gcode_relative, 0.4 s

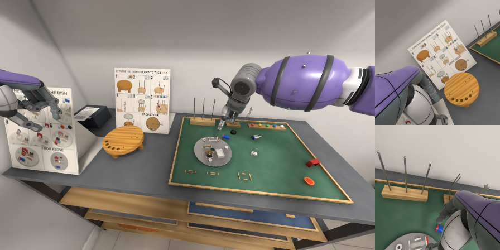R 595 -145 92, -17 29 -94, 83 -48 -30, 26, tips 15 18 124, 15 75 125, 6 44 74, -10 41 66. L 421 332 250, 1 0 -100, -99 15 -1, 16, tips 15 -25 124, 15 -69 126, 7 -44 74, -10 -40 66. Base. Head 0 39. Camera 186 0 426, 78 0 -63, 0 -100 0

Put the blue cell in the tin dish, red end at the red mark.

T1 G91 G1 X7.5 Y-12.1 Z0.0 A-2.8 B-6.1 C29.1 S26.7
